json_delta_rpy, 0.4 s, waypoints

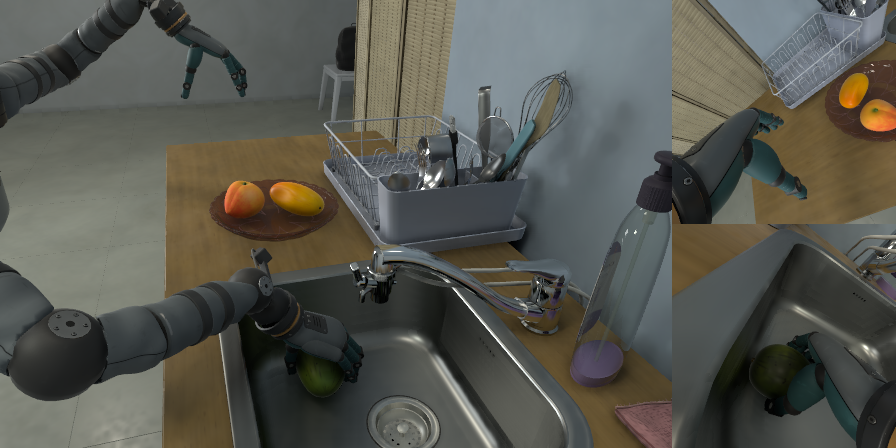R 558 -150 26, 1 14 -99, 99 -12 0, 74, tips 15 1 124, 21 92 125, 4 89 125, -12 87 122, -27 93 108. L 455 353 358, 0 0 -100, -100 0 0, 96, tips 15 12 123, 21 -106 124, 4 -106 125, -13 -107 122, -28 -104 102. Camera 399 -733 615, 26 84 -47, 96 -28 2

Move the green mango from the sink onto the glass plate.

{"right": {"position": {"x": -0.7, "y": -0.1, "z": 1.5}, "grip": 0.57, "thumb": {"thumb_x": 0.9, "thumb_y": 33.4, "thumb_z": -2.9}, "index": {"index_x": 0.0, "index_y": -16.8, "index_z": 0.1}, "middle": {"middle_x": -0.1, "middle_y": -8.6, "middle_z": -1.1}, "ring": {"ring_x": -0.1, "ring_y": -4.1, "ring_z": 0.0}, "little": {"little_x": -0.3, "little_y": -5.1, "little_z": 1.4}}, "left": {"position": {"x": -0.2, "y": 0.0, "z": 0.1}, "rotation": {"roll": 0.1, "pitch": -0.1, "yaw": 0.0}}}
